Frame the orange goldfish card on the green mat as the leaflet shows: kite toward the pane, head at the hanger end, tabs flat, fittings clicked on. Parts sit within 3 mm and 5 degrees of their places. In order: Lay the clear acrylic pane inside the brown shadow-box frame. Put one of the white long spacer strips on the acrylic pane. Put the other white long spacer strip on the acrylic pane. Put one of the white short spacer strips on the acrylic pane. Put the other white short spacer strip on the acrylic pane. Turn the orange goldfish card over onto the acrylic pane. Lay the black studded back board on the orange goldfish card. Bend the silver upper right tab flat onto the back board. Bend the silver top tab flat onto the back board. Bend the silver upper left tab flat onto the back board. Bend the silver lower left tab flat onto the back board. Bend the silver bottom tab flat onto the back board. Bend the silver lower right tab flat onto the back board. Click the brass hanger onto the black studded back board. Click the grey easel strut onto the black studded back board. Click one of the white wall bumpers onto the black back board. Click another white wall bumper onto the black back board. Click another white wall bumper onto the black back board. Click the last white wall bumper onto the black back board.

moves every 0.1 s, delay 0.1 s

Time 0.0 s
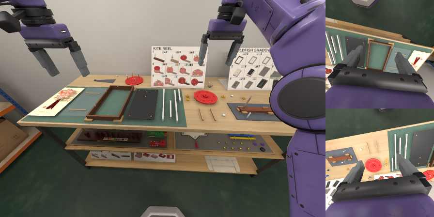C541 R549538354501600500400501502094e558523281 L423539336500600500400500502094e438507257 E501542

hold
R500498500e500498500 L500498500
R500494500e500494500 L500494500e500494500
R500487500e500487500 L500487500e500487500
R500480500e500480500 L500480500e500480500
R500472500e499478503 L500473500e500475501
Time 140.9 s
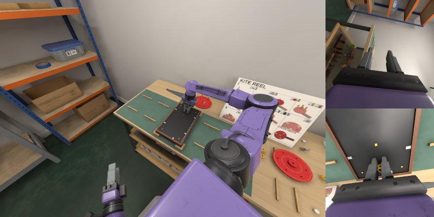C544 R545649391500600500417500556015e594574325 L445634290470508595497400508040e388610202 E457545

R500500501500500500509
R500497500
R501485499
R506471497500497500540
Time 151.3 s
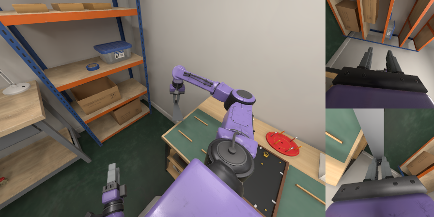C544 R520630397501600500400501502015e578577337 L445634290470508595497400508040e388610202 E457545

R420494504501518501500
R431495503501515501500e444499516
R446496503501512501500e454501510
R468497502
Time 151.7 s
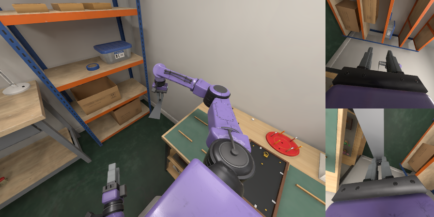C545 R493628399501600500402501522015e558577345 L445634290470508595497400508040e388610202 E457545

R485499501
hold
R500500500500501500500
hold
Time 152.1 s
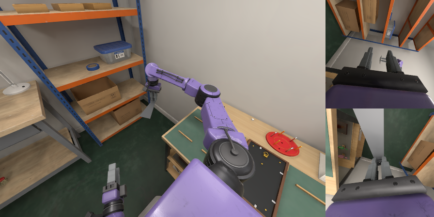C544 R485627399500600500404500528015e550578347 L445634290470508595497400508040e388610202 E457545

hold
hold
B498500498
B491500493
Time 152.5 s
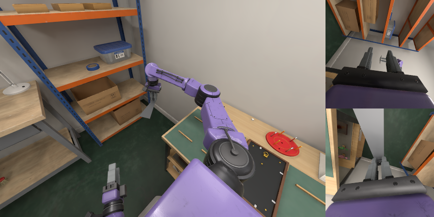C544 R485627399500600500404500529015e550578347 L445634290470508595497400508040e388610202 E457545

B481500485
B471501477
R504497498 B462501469
B453502463
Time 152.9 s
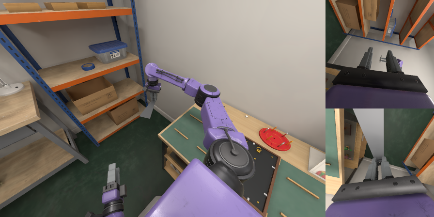C545 R485628399501600500404501529015e554578344 L445634290470509595497400508040e390610201 E457545

R502499499 B446502458
L501499499 B440503453
B435503450
B431503447
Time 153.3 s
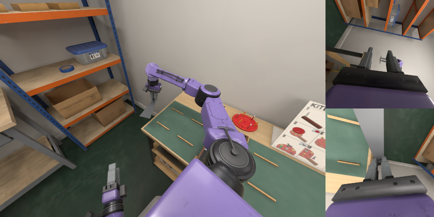C545 R485628399500600500404500529015e551578346 L445634290470508595497400508040e388610202 E457545

L501500499 B429504446
R501499499 B429504444
B431504447
B433503450
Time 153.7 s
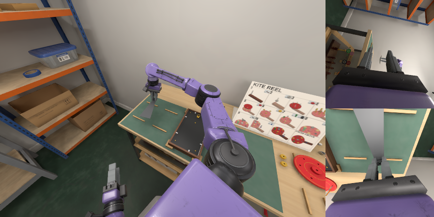C545 R485627399500600500404500529015e550578347 L445634290470508595497400508040e388610202 E457545

B437503453
R498500499 B443503456
B450502461
B457502468
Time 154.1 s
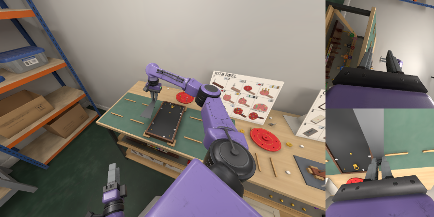C544 R485627399500600500404500529015e550578347 L445634291470508595497400508040e387610203 E457545

B466501475
R498500501 B476501482
R496500501 L498500500 B486501491
R496501501 L497501501
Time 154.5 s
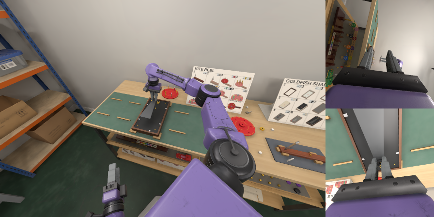C544 R485627399500600500404500529015e550578347 L444634291470508595497400508040e387611203 E457545

hold
hold
hold
hold
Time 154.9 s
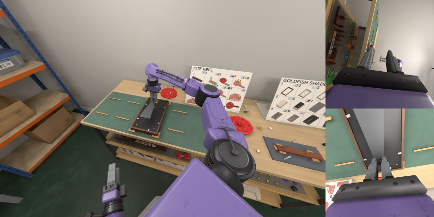C545 R485628399500600500404500529015e551578347 L445634290470508595497400508040e388610202 E457545

hold
hold
hold
R507502499500499500500
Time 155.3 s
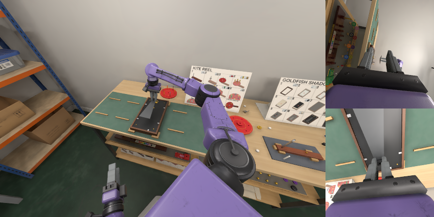C544 R485627399500600500404500529015e550578347 L445634290470508595497400508040e388610202 E457545

R513505498
R514517498
R510527498499499500500
R504532499
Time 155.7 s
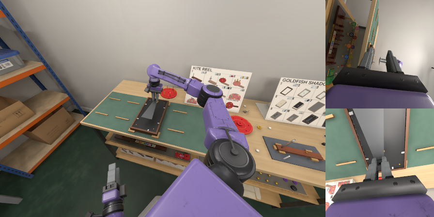C544 R487628399500600500404500528015e553578346 L445634290470508595497400508040e388610202 E457545

R501528500
R500517500
hold
hold
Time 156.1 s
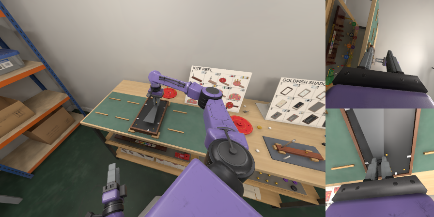C545 R489639398500600499404501527015e554581346 L445634290470508595497400508040e388610202 E457545

hold
hold
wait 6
R492506502
R485512504
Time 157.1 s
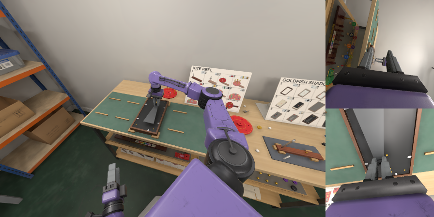C544 R489639399500600499404500527015e554581346 L445634290470508595497400508040e388610202 E457545

R482519504e481510501
R485521503e485511500
R492518502e492509499
R497513501501500501500e495506501
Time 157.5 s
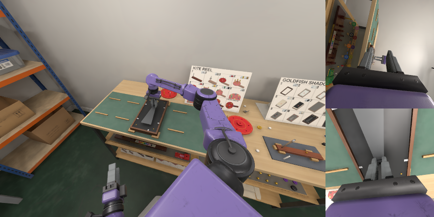C544 R484644400500600499404501527015e549583347 L445634290470508595497400508040e388610202 E457545

R499509500e499505500
R500508500
hold
hold
